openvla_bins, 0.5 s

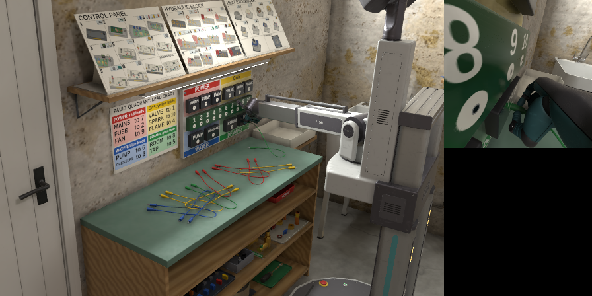R 144 -143 2801, -37 65 66, 60 -38 70, 0, tips 17 35 105, 19 59 103, 7 32 70, -8 29 65, -18 31 57. Base. Camera 1027, 2 -93 -37

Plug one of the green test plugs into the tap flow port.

128 128 128 128 128 128 19 128 123 128 126 135 130 128 129 136 128 128 135 128 128 134 128 128 128
